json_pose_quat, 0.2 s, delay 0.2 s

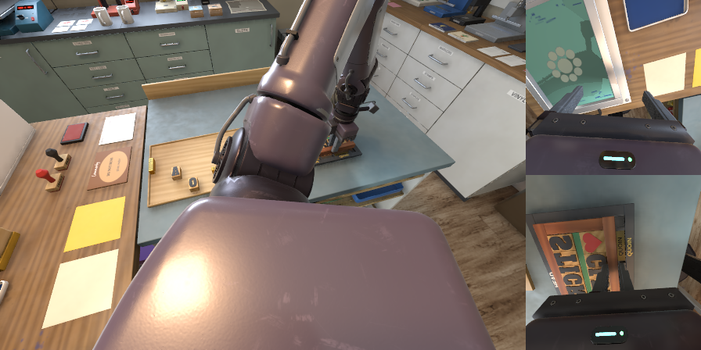R -143 -609 905, -2 -1 -100, -36 93 0, 17. L 507 70 1037, 0 0 -100, 0 -100 0, 110. Base. Head -85 53. Camera 59 -76 1424, 5 -59 -80, -100 -9 0
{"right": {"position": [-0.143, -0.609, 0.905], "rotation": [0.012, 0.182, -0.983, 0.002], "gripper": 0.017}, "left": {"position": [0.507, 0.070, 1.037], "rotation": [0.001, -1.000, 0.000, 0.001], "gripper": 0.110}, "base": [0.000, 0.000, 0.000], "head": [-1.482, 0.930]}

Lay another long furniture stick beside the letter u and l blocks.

{"right": {"position": [-0.142, -0.610, 0.905], "rotation": [0.012, 0.183, -0.983, 0.002], "gripper": 0.032}, "left": {"rotation": [0.001, -1.000, 0.000, 0.000]}, "head": [-1.480, 0.930]}
